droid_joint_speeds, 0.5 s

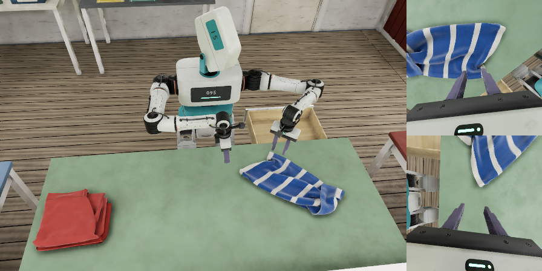R joints 98 11 -85 96 99 -88 -2, 396 51 941, -1 13 -99, 100 -4 -1, 60. L joints 98 70 -84 116 98 -100 12, 389 323 942, 0 0 -100, -58 -82 0, 45. Torso joints 300. Base. Camera 1282 -177 2125, -65 8 -75, 11 99 1

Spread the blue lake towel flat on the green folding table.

[-0.07, -0.18, -0.04, -0.19, -0.08, 0.02, -0.39, 0.56, -0.07, 0.11, -0.03, 0.17, -0.06, 0.07, 0.08, 0.65, 0.000, 0.000, 0.000, 0.000]
